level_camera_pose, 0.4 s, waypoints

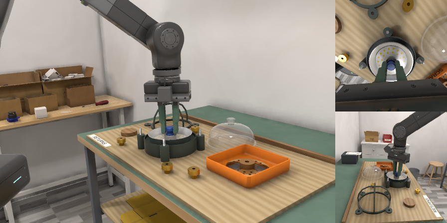R -6 232 755, 0 100 0, 98 0 -19, 20. Camera 298, -1 24 97, 100 5 0
R499558439500600500598500481020

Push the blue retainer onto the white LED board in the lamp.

R499558439500600500598500481036
